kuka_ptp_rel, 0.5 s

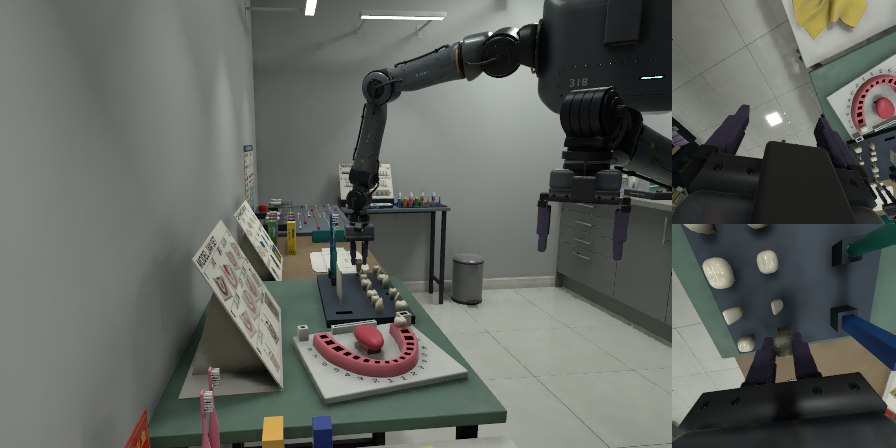R joints -21 85 -81 73 12 11 -125, -34 -687 74, 0 -1 -100, 59 -81 1, 26. L joints 23 -10 -37 91 15 -115 24, 462 -33 299, 0 0 -100, 0 -100 0, 94. Torso joints 679. Base. Camera 1256 -13 467, -85 -50 -18, -51 86 -1

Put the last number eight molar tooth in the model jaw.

R: PTP_REL {A1 2.13, A2 9.46, A3 2.69, A4 13.91, A5 -5.26, A6 -4.36, A7 18.94}
R: GRIP(0.2)
